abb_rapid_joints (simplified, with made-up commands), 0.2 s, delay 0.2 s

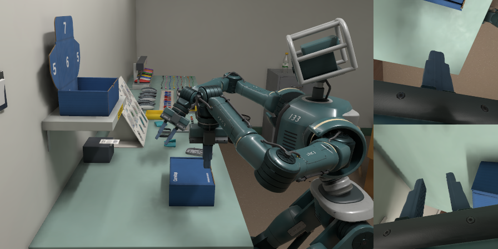R joints 109 51 -105 103 -92 51 -35, 564 -171 129, 51 33 -79, -85 9 -51, 32. L joints 96 44 -69 105 101 -112 -26, 421 193 184, 0 0 -100, -100 0 0, 0. Torso joints 269. Base. Camera 534 1202 627, -5 -95 -30, -100 4 2
T_ROB_R: MoveAbsJ [108.5,51.1,-105.2,103.1,-92.3,51.1,-35.1], v10, fine, tool0;
T_ROB_R: g_MoveTo 32.0;
T_ROB_L: MoveAbsJ [95.6,44.3,-69.4,105.4,101.2,-112.5,-25.7], v10, fine, tool0;
T_ROB_L: g_MoveTo 0.0;
Set_torso [269.2];
Set_base [0.0,0.0,0.0];

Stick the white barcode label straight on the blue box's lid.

T_ROB_R: MoveAbsJ [106.4,47.0,-110.3,91.7,-112.6,44.7,-32.1], v300, fine, tool0;
T_ROB_L: MoveAbsJ [95.5,44.3,-69.5,105.5,101.1,-112.4,-25.7], v10, fine, tool0;
Set_torso [270.1];
Set_base [-0.2,-0.1,0.0];
